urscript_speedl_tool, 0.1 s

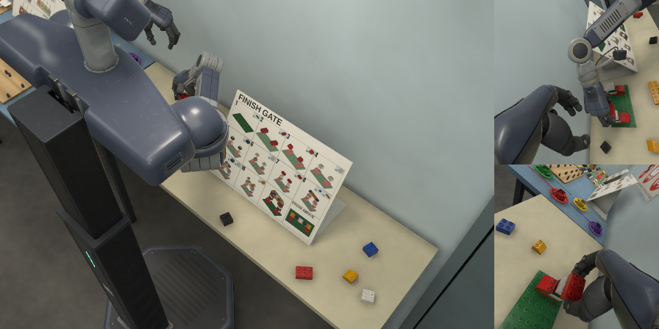R -214 1217 1196, 0 100 0, -76 0 65, 41, tips 15 18 124, 23 74 125, 6 75 125, -10 43 56, -22 42 51. L -274 1016 1246, 0 100 0, -97 0 22, 42, tips 15 -18 125, 24 -75 125, 6 -75 125, -10 -41 66, -21 -39 59. Base. Camera 1328, 0 80 60, 100 1 0

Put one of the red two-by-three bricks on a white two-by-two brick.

speedl(in_tool([0.009, 0.000, 0.030, -0.06, 0.00, 0.04]), a=5) # right
rq_move(184) # right
set_thumb([0.000, 0.000, 0.000]) # right
set_index([0.000, 0.000, 0.000]) # right
set_middle([0.000, 0.000, 0.000]) # right
set_ring([0.000, 0.000, 0.000]) # right
set_little([0.000, 0.000, 0.000]) # right
speedl(in_tool([0.000, 0.000, 0.000, 0.00, 0.00, 0.00]), a=5) # left
rq_move(143) # left
set_thumb([0.000, 0.000, 0.000]) # left
set_index([0.000, 0.000, 0.000]) # left
set_middle([0.000, 0.000, 0.000]) # left
set_ring([0.000, 0.000, 0.000]) # left
set_little([0.000, 0.000, 0.000]) # left
set_base([0.000, 0.000, 0.00])
